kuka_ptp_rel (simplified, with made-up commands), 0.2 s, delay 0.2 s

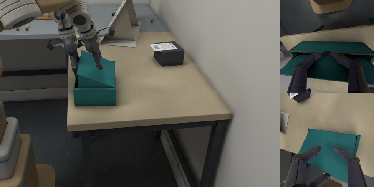R joints 126 13 -112 90 -47 20 -93, 491 -33 147, 27 40 -88, 6 -91 -40, 30, tips 0 -24 146, 0 23 147. L joints 124 -2 -110 94 -59 16 96, 411 7 76, 20 -14 -97, 9 99 -13, 29, tips 0 23 146, 0 -22 147. Torso joints 374. Base. Camera 446 -1065 636, 16 84 -52, 99 -16 5

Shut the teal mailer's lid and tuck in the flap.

R: PTP_REL {A1 -0.79, A2 0.52, A3 0.15, A4 1.83, A5 0.41, A6 -1.46, A7 0.57}
R: GRIP(30.2)
L: GRIP(30.6)
